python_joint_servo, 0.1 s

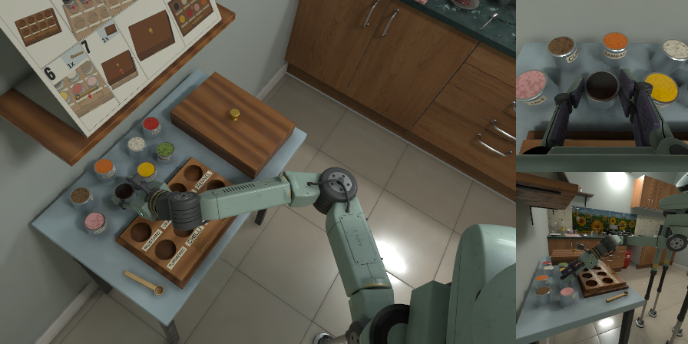R joints 67 86 -87 105 -139 62 62, 896 -175 813, 79 -19 -59, -24 -97 0, 51. Torso joints 543. Base. Camera 535 190 1775, 5 -50 -86, -94 -32 13
arm.servo_j([1.178, 1.495, -1.524, 1.834, -2.425, 1.083, 1.074])
arm.gripper.move(0.051)
torso.move(0.543)
base.move(0.000, 0.000, 0.000)

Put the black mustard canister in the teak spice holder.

arm.servo_j([1.178, 1.497, -1.522, 1.835, -2.423, 1.083, 1.073])
arm.gripper.move(0.042)
